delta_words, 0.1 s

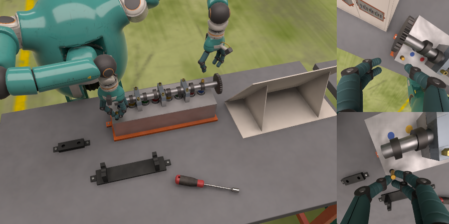R -201 853 675, 0 100 0, 100 0 -2, 1, tips 0 -10 145, 12 12 147, -12 4 145. L 162 820 891, -3 100 -4, -79 -4 -61, 50, tips 0 34 145, 12 -33 146, -12 -33 147. Base. Camera 991, -1 78 62, 100 1 0

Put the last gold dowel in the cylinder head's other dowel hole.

R left 1 near 1 tipaway 0 close 1t500504499i500494498m500500500 L right 0 open 1t500500500i500500500m500500500 B500500500
